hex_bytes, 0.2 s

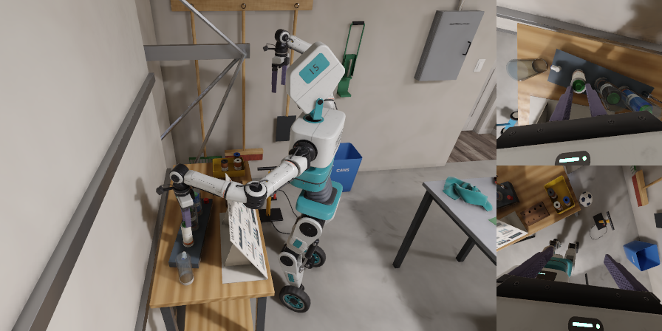R 172 564 1575, 0 100 0, 45 0 89, 128. L -262 930 906, 0 100 0, -45 0 90, 33. Base. Camera 1105, 0 57 82, 100 -1 0

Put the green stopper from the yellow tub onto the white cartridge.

800800800800800800000800800800800800800BDE800800800
